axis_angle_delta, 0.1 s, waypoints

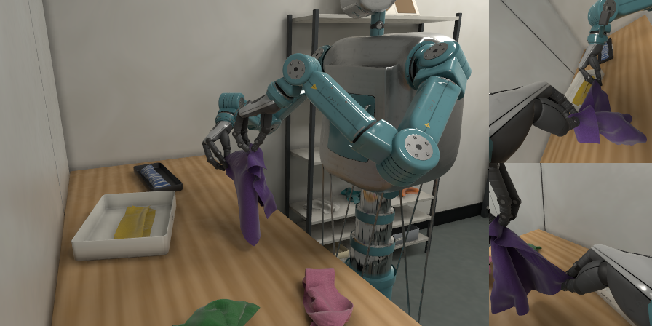R 502 -67 219, -11 54 -83, 98 18 -1, 0, tips 13 40 125, 22 47 125, 5 49 124. L 484 90 307, 8 -8 -99, -69 72 -11, 0, tips 16 -41 123, 20 -57 124, 4 -56 124. Base. Camera 839 913 532, -36 -89 -29, -92 38 -2

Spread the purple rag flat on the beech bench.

right position: 1.4 -0.9 2.0; rotation: -0.93 -0.17 -0.32 9.1; thumb: 0.5 3.0 -1.3; index: -0.3 -1.8 -0.9; middle: 0.0 -0.7 -0.4
left position: 1.8 0.3 -1.1; rotation: -0.74 -0.54 -0.41 1.4; gripper: 0.0; thumb: 0.2 -2.0 -0.9; index: -0.1 1.4 -0.6; middle: 0.1 0.6 -0.2
base: 0.0 0.0 0.0
